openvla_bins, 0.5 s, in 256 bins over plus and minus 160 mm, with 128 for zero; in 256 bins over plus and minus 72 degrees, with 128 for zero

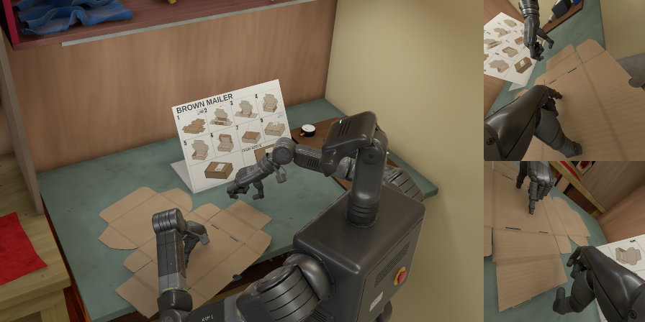R 11 127 1874, -9 77 63, -99 -2 -12, 29, tips 16 16 107, 16 78 108, 6 44 75, -10 40 66, -22 39 60. L -139 274 1699, -4 81 59, -48 50 -72, 70, tips 16 10 122, 15 -106 124, 6 -44 75, -10 -40 66, -21 -39 60. Base. Camera 2097, 3 -80 -59

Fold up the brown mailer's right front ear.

156 182 64 128 129 129 77 128 128 128 128 128 128 128 128 128 128 128 128 128 128 128 128 128 128 128 128 128 147 128 128 128 128 128 128 128 128 128 128 128 128 128 128 128 128 128 128
